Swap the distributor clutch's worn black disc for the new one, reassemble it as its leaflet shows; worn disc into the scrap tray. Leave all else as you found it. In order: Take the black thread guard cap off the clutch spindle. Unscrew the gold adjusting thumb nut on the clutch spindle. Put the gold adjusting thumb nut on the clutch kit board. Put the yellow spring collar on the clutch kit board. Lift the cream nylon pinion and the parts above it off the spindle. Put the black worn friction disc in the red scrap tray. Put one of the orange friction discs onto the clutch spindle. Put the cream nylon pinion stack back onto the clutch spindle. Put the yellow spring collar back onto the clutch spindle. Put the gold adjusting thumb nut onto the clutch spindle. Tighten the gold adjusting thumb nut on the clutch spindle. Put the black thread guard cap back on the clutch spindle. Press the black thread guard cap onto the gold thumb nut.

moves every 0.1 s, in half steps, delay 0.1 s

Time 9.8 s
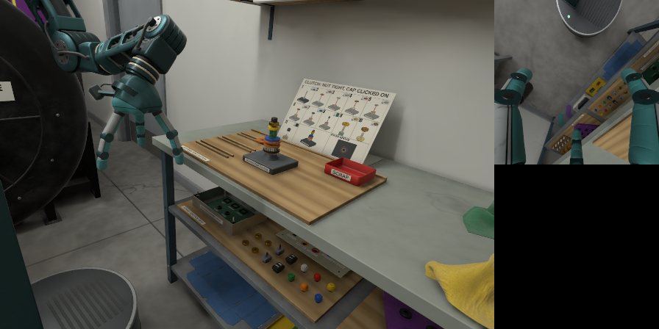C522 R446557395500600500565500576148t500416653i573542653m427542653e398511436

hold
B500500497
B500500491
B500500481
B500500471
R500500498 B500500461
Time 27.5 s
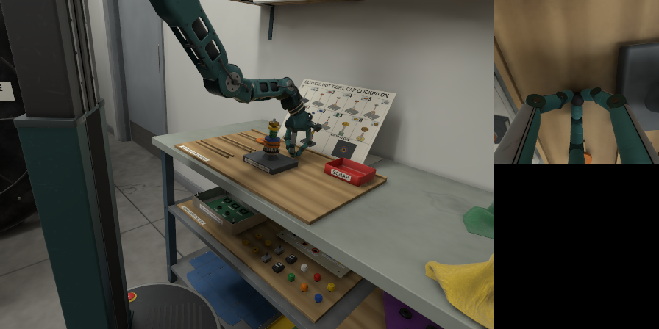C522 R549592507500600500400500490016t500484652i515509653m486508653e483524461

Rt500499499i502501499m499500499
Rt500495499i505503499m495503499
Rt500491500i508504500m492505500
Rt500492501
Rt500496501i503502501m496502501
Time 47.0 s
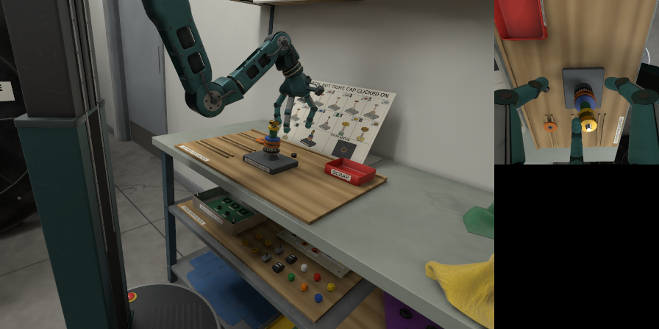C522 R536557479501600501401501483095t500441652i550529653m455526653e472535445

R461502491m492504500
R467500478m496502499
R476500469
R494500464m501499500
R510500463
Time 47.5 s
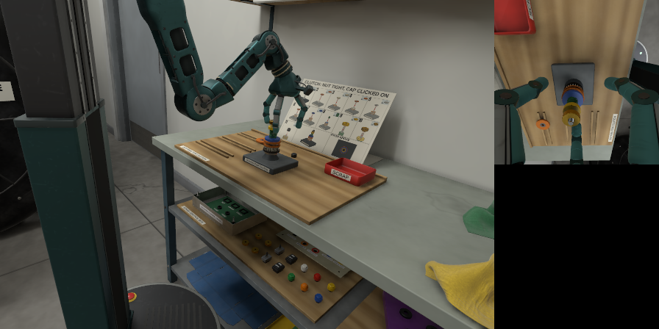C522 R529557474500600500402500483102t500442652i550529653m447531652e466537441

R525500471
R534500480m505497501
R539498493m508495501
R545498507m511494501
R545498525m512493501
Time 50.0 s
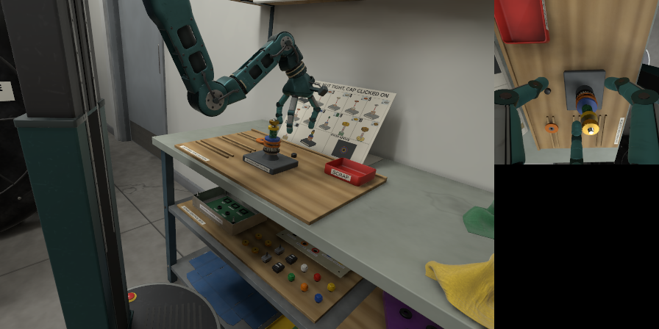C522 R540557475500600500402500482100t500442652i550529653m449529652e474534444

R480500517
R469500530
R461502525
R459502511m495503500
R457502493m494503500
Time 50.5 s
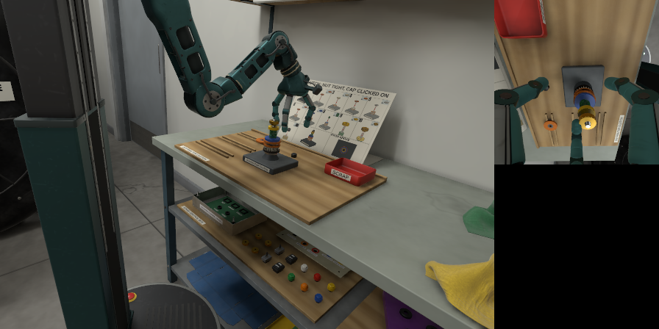C522 R534557480500600500401501483099t500442652i550529653m451528652e470535445

R465498476
R478498468
R496500464m501499500
R510502465
R523500471m503498500
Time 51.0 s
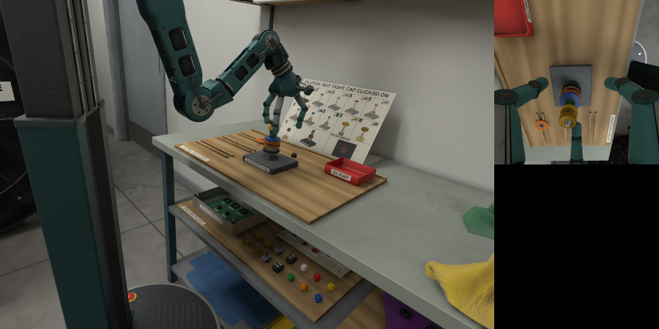C522 R529557472500600500402500482103t500442652i550529653m445532652e466537440

R534500478
R541500491m508495501
R545498507m510494501
R544498527m510494501
R537502544m506496501
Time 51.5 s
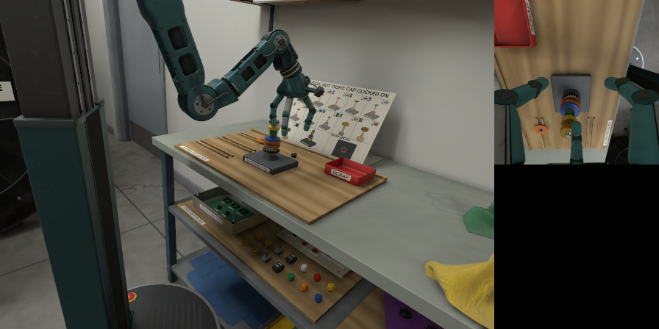C522 R537556470500600501402500481096t500442652i550529653m454527652e472536441

R512504547
R491500541m498501500
R473498527m497502500
R466498516m496502500
R462500505m495503500
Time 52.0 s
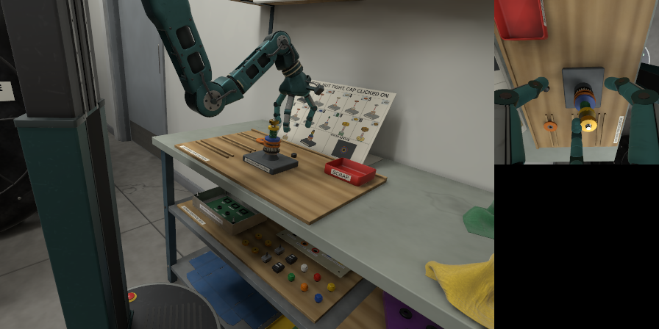C522 R535557479500600500401501483098t500441652i550529653m452528653e472535445

R465500494m497502500
R479498492
R491500495m499500499
hold
Rm501500500
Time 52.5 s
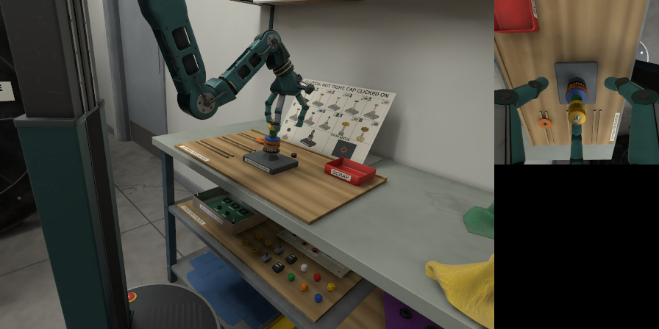C522 R530557478500600500402500483100t500442652i550529653m449529652e468536444

R500500502
R495500509
R490500513
R491500511500504500500
R495500505500508500500
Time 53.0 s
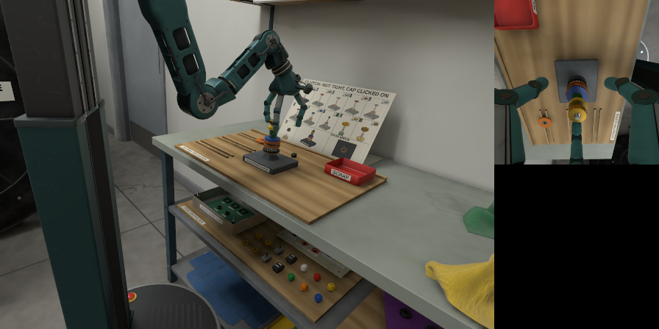C522 R529557480500600500401500483100t500442652i550529653m450529653e468536444

R497498504500516500500
R495498507500524500500t500502500i498499500m502499500
R493498509500532500500t500505500i496498500m504498500
R491500509500536500500
R491500511500538500500t500504500i496498500m504498500
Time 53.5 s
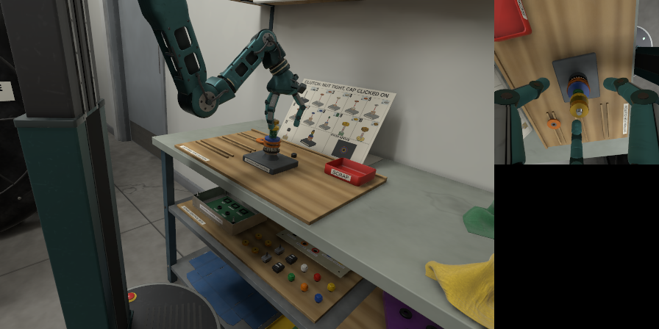C522 R527556482500600500400500506093t500446652i547527653m452527653e468535447

R493500509500538500500t500504500i496498500m504498500
R493498509500538500500t500504500i496498500m504498500
R491498509500536500500t500505500i496498500m504498500
R491498509500532502500t500505500i496498500m504498500
R493500509500528502500t500505500i496497500m504497500
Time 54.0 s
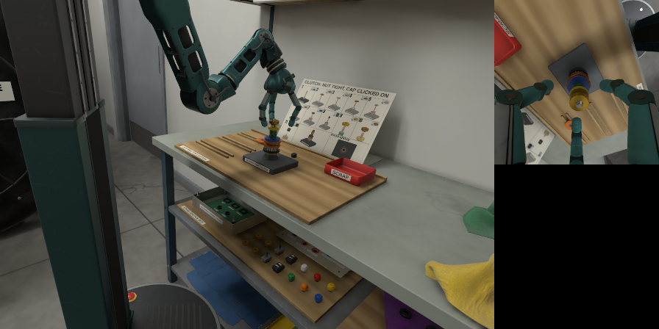C522 R525556485500600500408500538080t500452652i542524653m458524653e469534451

R497500506498522500500t500505500i496497500m504497500
R498500502498514500500t500505500i496497500m504497500
Rt500505500i495497500m505497500
R498500500t500505500i495497500m505497500
Rt500505500i495497500m505497500
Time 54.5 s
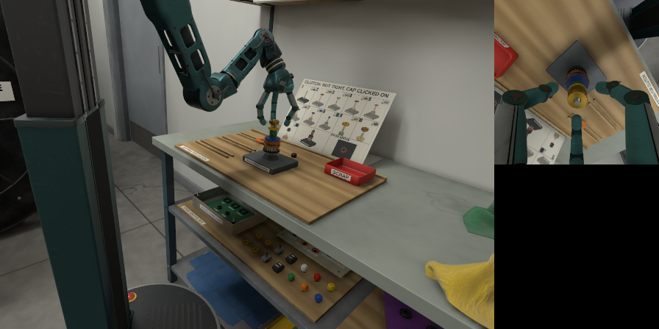C522 R525556485500600500412500548065t500460652i536521653m464521653e470533453

Rt500505500i495497500m505497500
Rt500505500i495497500m505497500
Rt500505500i495497500m505497500
Rt500505500i495497500m505497500
Rt500505500i495497500m505497500
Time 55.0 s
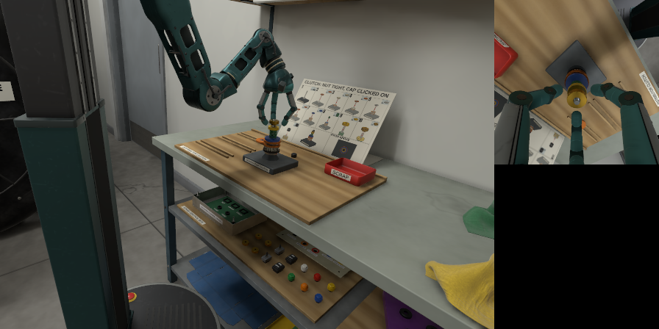C522 R524556485500600500412500548049t500468652i528516653m472516653e470533453

Rt500505500i495497500m505497500
Rt500505500i495497500m505497500
Rt500505500i495497500m505497500
Rt500505500i495497500m505497500
Rt500505500i495497500m505497500
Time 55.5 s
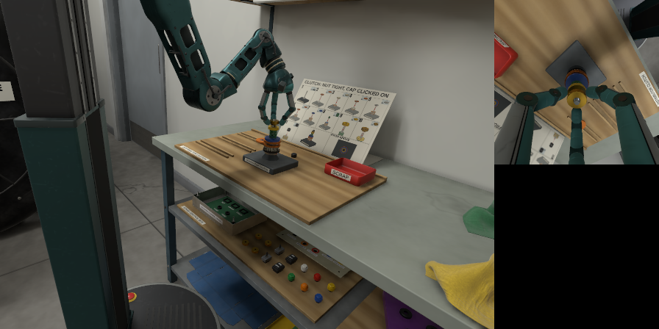C522 R524556485500600500412500548032t500476652i521512653m479512653e470533453

Rt500505500i495497500m505497500
Rt500500499i499499500m505497500
Rt500503499i495497498m504498498
Rt500509496i488493494m511494494
Rt500515494i481489490m517490490
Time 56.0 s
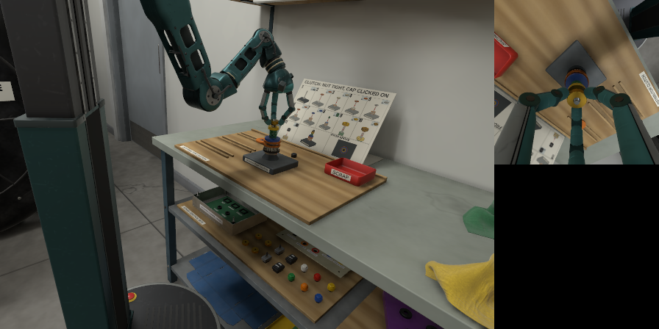C522 R524556485500600500412500548026t500478652i519511653m482510653e470533453

Rm516491491
hold
Rt500512495
Ri482489490
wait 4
R500498498
hold
hold
hold
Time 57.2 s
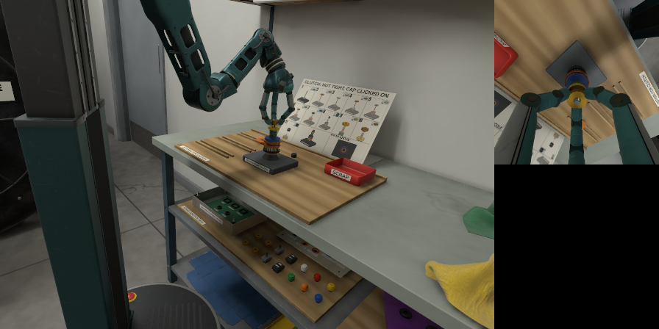C522 R524556485500600500412500548025t500479652i519511653m483510652e470533453

R500498498500486500500
R500498498500470500500
R500498498500462500500
R500498498500462500500t500514494i481488489m517491491
R500498498500464500500t500515493i480487488m518490490
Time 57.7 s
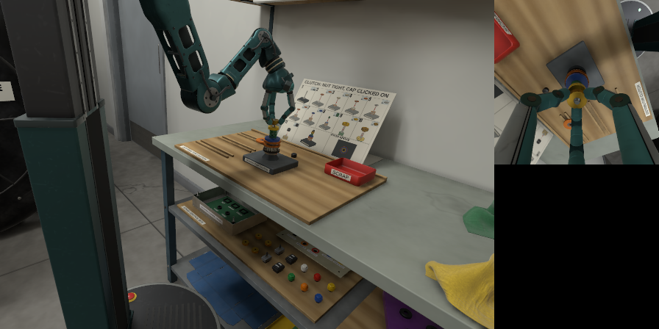C522 R524556485500600500403500526025t500479652i518511653m483510652e469534451

R500498498502464500500i480487488
R500498498502464500500i480487488
R500498498500462500500
R500498498500462500500
R500498498500464500500
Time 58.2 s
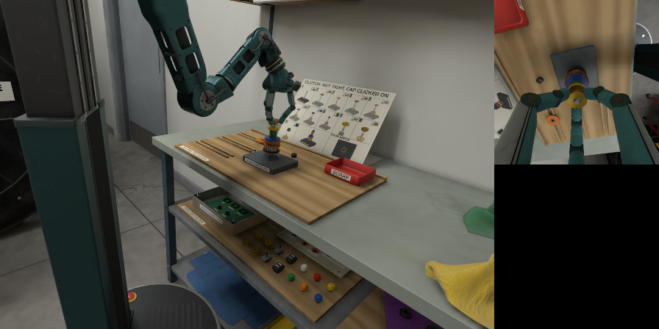C522 R524556485500600500400500493024t500479652i518511653m483510652e467536447

R500498498500464500500
R500498498500466500500
R500498498500478500500
hold
hold
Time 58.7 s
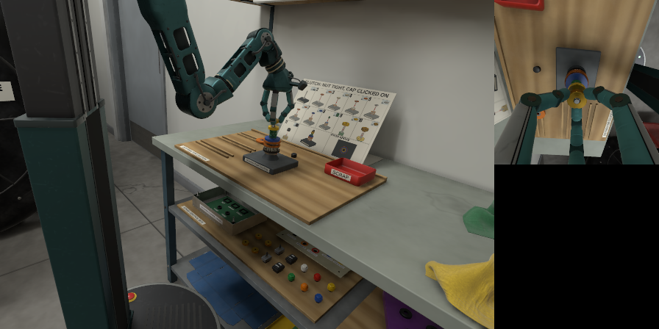C522 R524555485500600500404500471024t500479652i518511653m483510652e467536445

R502496498
R502492498
R502482498
R502470498
R502448498
R503434496
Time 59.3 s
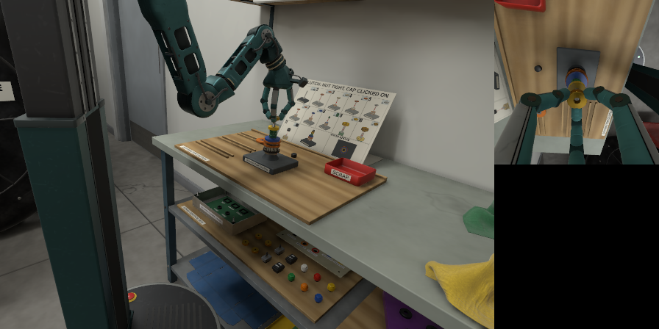C522 R524551485500600500404500471024t500479652i518511653m483510652e470535448

R509440491
R514460484500504500500i480487488m518491490
R521478477500514500500i480487488m518491490
R528492466500524500500i480487488m518491490
R541504453500532500500i480487488m518491490
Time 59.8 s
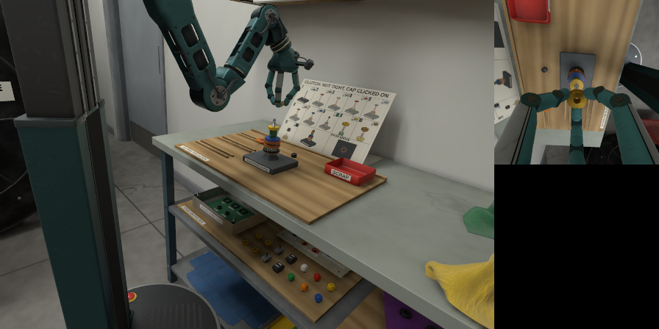C522 R528540481500600500403500477024t500479652i518511653m483510652e476532450

R550514444500536500500i480487488m518491490
R548524448500534500500i480487488m518491490
R541532455500530500500i480487488m518491490
R534544462500522500500i480487488m518491490
R528558468500516498500i480487488m518491490
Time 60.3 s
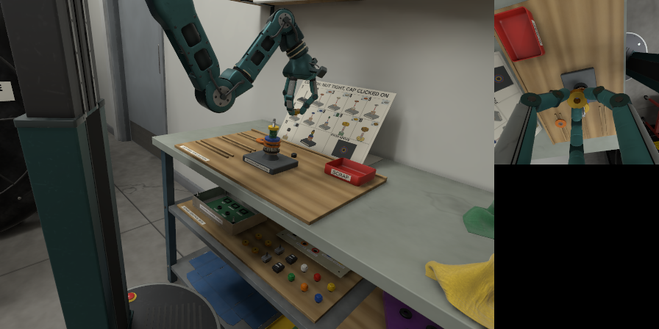C522 R539546468500600500400500506024t500479652i518511653m483510652e479532445

R525580473498512498500i480487488m518491490
R521600475498512500500i480487488m518491490
R519610478500512500500i480487488m518491490
R518612480500512498500i480487488m518491490
R516608482500510498500i480487488m518491490
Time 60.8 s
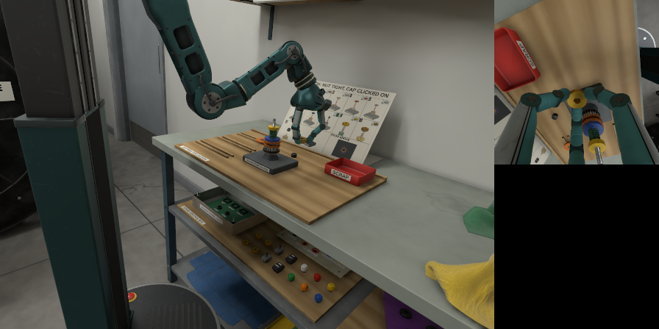C522 R545569462499600500402499517024t500479652i518511653m483510652e472536439

R512598484500508498500i480487488m518491490
R507574491i480487488m518491490
R504552498502502498500t500511495i485490491m514493493
R500534500t500504499i495496498m505498498
R500522500t500499500i501500500m499500500
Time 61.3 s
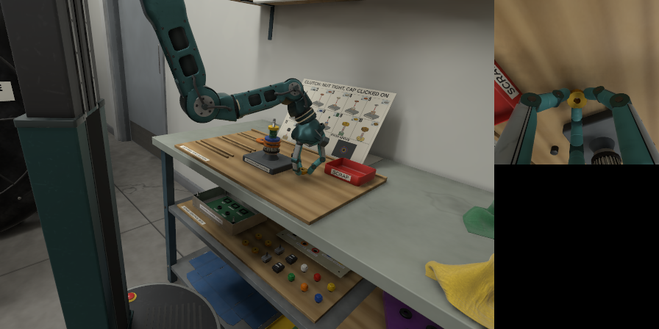C522 R548590459500600500402500522025t500479652i519511653m483510652e470537437

Rt500499500m499501500
Rt500498500i501501500m499501500
Rt500498500i501501500m498501500
Rt500494500i505503500m495503500
Rt500493500i507504499m492504500
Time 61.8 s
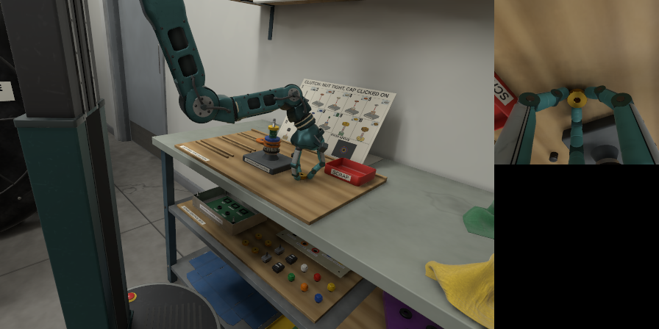C522 R548591459500600500403500522031t500476653i521512653m480511653e470537437

hold
Rt500497500i503502500
hold
hold
R500488500
R500472500
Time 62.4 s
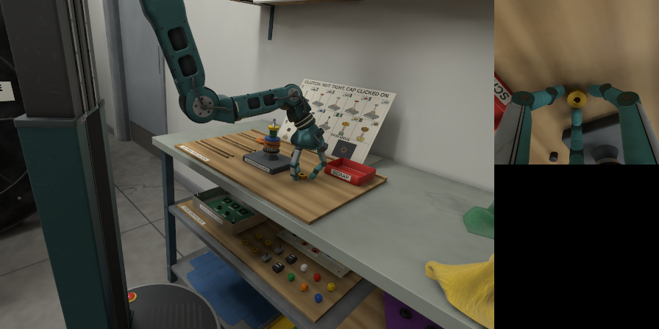C522 R548591459500600500402500522046t500469653i528516653m473516653e470537437

R500444500
R500418500t500498500i501501500m498501500
R498398502
R497390504
R490392513
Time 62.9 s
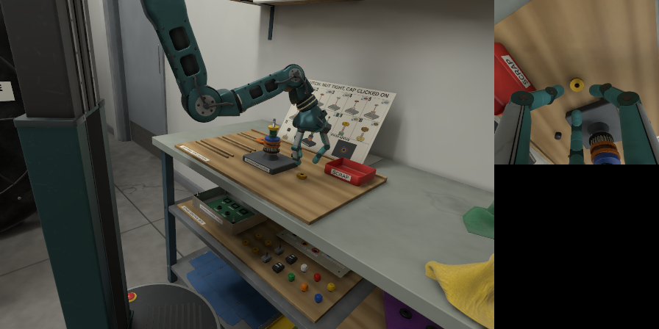C522 R547572459501600501403501522049t500467653i528516653m472516653e473535439

R479404523498498502500
R470424534498492502500
R463446543500484502500
R447464559500474502500
R434474574500466500500
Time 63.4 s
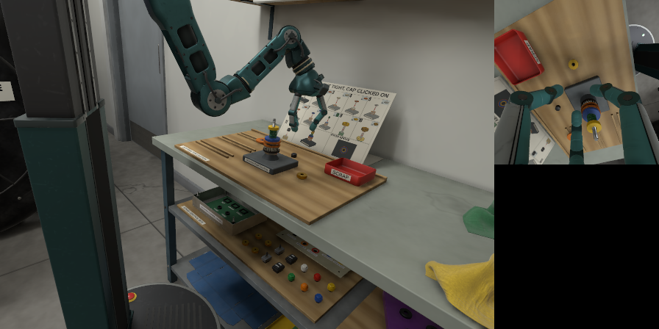C522 R540552467500600500401500514049t500467653i529517653m471517653e476533445

R431486577500468500500
R438496570500474502500
R454500550500482502500
R472500532500488500500
R488500514
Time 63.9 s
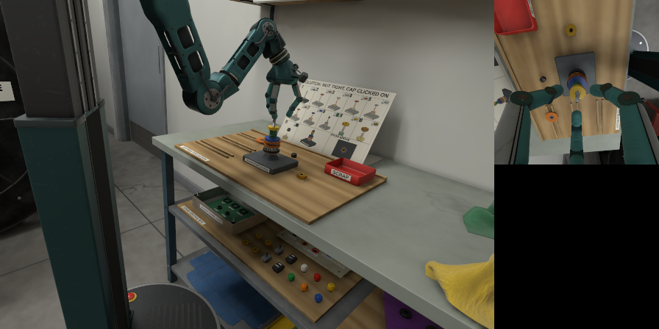C522 R525549484500600500400500491050t500467653i529517653m471517653e470534449

hold
hold
hold
hold
R502506502
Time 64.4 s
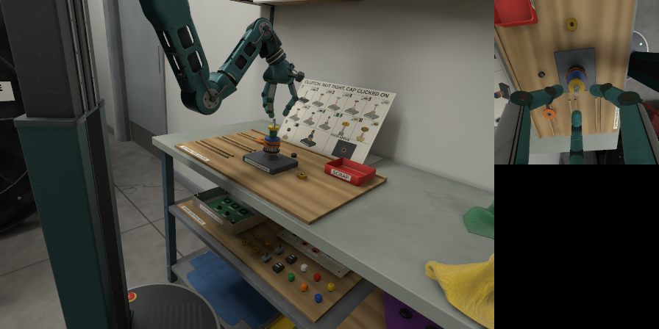C522 R524549485500600500401500490050t500467653i529517653m471517653e470534449

R502512500
R500526500
R500536500500500502500
R498542500
R500538500t500503500i497498500m503498500
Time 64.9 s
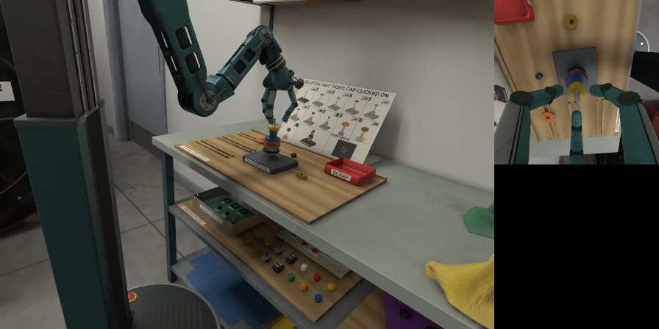C522 R525556485499600500401499490050t500467653i529517653m471517653e467536447

R500530500t500505500i495497500m505497500
R500518500t500505500i495497500
R500510498t500505500i495497500m505497500
Rt500505500i495497500m505497500
R500500500t500505500i495497500m505497500
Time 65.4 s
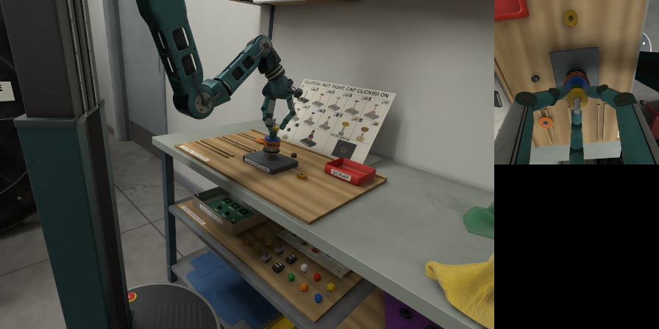C522 R524561485499600500401499490035t500474653i522513653m478513653e465537445

Rt500505500i494497500m505497500
Rt500501500i497499499m502499499
Rt500505498i492496496m507496497
Rt500509496i487493493m512493494
Rt500512495i485491492m515491493
